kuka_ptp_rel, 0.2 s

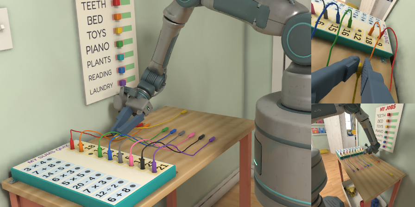R joints 35 67 84 68 61 26, 632 -170 53, 41 70 -58, 89 -44 9, 10. Torso joints 179. Base. Camera 187 1064 535, 23 -93 -29, -97 -22 -5

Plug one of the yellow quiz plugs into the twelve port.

PTP_REL {A1 -2.68, A2 -5.86, A3 5.38, A4 -3.26, A5 -8.02, A6 4.38}
GRIP(0.0)
